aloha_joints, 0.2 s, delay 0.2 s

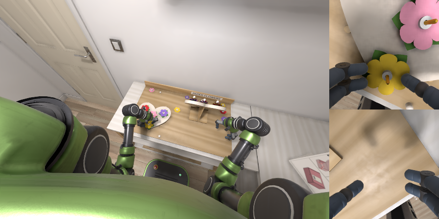R joints 19 -2 124 40 -105 122, 439 -273 112, 0 0 -100, -57 -82 0, 62, tips 0 -40 139, 12 39 140, -12 39 140. L joints 14 -15 124 39 -97 112, 382 226 43, -1 0 -100, 46 -89 0, 46, tips 0 32 130, 12 -30 131, -12 -30 130. Torso joints 621. Base. Camera 98 19 811, 49 14 -86, 28 -96 0
[0.250, -0.254, 2.158, 0.685, -1.691, 1.956, 0.36, 0.000, 0.032, 0.130, 0.012, -0.030, 0.131, -0.012, -0.030, 0.130, 0.335, -0.035, 2.163, 0.694, -1.830, 2.130, 0.49, 0.000, -0.040, 0.139, 0.012, 0.039, 0.140, -0.012, 0.039, 0.140, 0.621, 0.000, 0.000, 0.000]

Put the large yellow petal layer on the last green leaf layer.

[0.244, -0.257, 2.154, 0.682, -1.680, 1.955, 0.34, 0.000, 0.031, 0.129, 0.012, -0.029, 0.130, -0.012, -0.030, 0.130, 0.335, -0.035, 2.164, 0.694, -1.830, 2.130, 0.49, 0.000, -0.040, 0.139, 0.012, 0.038, 0.140, -0.012, 0.039, 0.140, 0.621, 0.000, 0.000, 0.000]
